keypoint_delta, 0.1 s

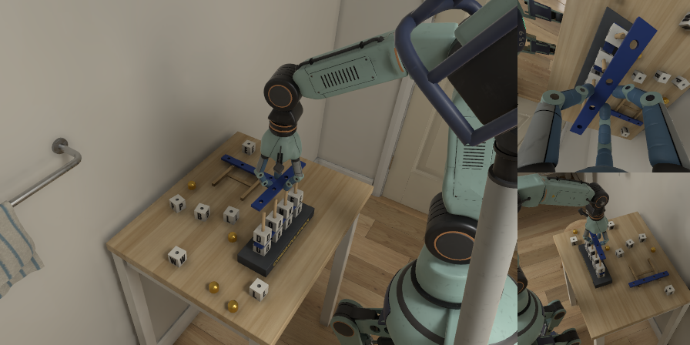R 65 686 757, -1 100 1, -81 -1 59, 28, tips 0 -24 147, 17 12 146, -17 12 146. Base. Camera 880, 2 66 75, 100 -3 0

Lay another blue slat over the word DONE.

R503505493490500509512501489t500507497i497496499m503496499
